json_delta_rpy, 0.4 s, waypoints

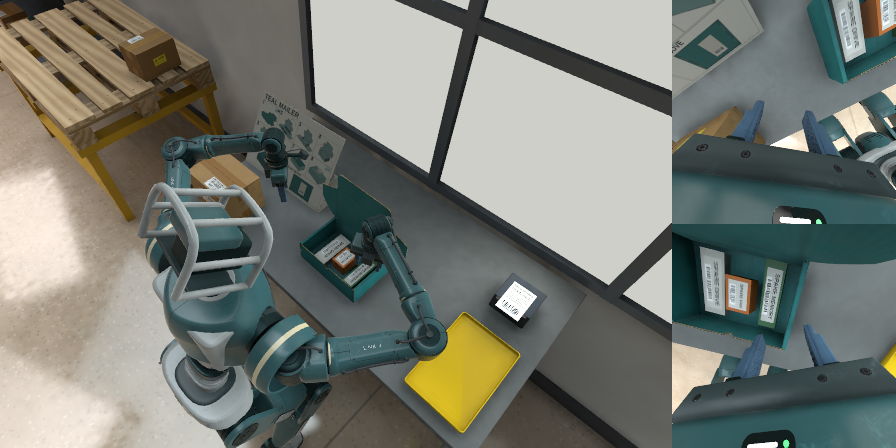R 435 -127 155, 4 12 -99, 42 -90 -9, 54. L 432 248 190, -1 -9 -100, -67 -74 7, 55. Base. Camera -117 -547 1234, 43 43 -79, 70 -71 -1

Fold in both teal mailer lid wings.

{"right": {"position": {"x": 13.3, "y": -98.6, "z": 24.9}, "rotation": {"roll": 6.4, "pitch": -8.1, "yaw": 28.1}, "grip": 0.43}, "left": {"position": {"x": 33.4, "y": -16.8, "z": 24.4}, "rotation": {"roll": -5.1, "pitch": -3.9, "yaw": -12.9}}, "base": {"forward": 0.0, "left": 0.1, "turn_left": 0.0}}
